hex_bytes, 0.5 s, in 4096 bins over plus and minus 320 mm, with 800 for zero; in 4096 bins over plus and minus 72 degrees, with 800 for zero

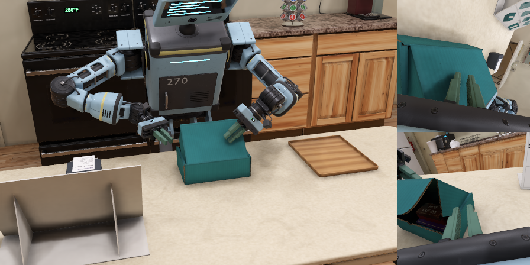R -134 697 1510, 61 24 -76, -78 -1 -63, 13. L 93 672 1468, -74 65 -17, -63 -76 -13, 13. Base. Camera 1559, -1 40 91, 100 3 0

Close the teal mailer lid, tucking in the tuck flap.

8C87FA7D58775B9945E097FB7F580A800800800E06800800800
